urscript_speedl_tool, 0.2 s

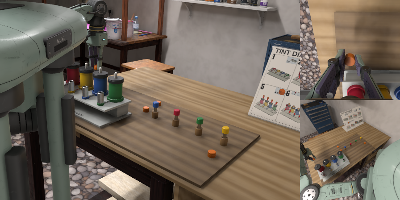R -216 376 1357, 0 100 1, 77 1 -64, 22. Base. Camera 498, 2 36 93, 100 -6 0

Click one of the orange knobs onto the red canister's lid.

speedl(in_tool([-0.172, 0.027, -0.152, 0.00, 0.00, 0.00]), a=5)
rq_move(229)
set_base([0.000, 0.000, 0.00])
